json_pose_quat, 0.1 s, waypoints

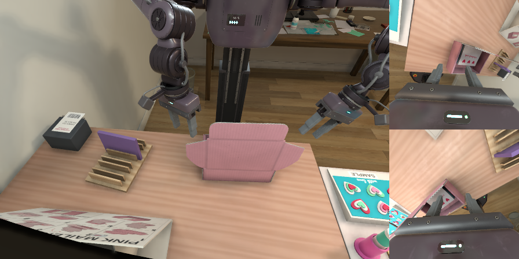R 541 -170 1068, 1 12 -99, -57 -82 -10, 56. L 496 199 1042, 8 -47 -88, 28 -84 47, 56. Base. Camera 970 -85 1498, -70 -9 -71, -11 99 -2
{"right": {"position": [0.541, -0.170, 1.068], "rotation": [0.058, -0.953, 0.298, 0.015], "gripper": 0.056}, "left": {"position": [0.496, 0.199, 1.042], "rotation": [0.245, 0.958, 0.146, 0.006], "gripper": 0.056}, "base": [0.000, 0.000, 0.000]}

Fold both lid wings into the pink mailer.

{"right": {"position": [0.541, -0.169, 1.068], "rotation": [0.058, -0.996, 0.074, 0.000]}, "left": {"position": [0.497, 0.199, 1.043], "rotation": [0.239, 0.966, -0.079, 0.062]}}
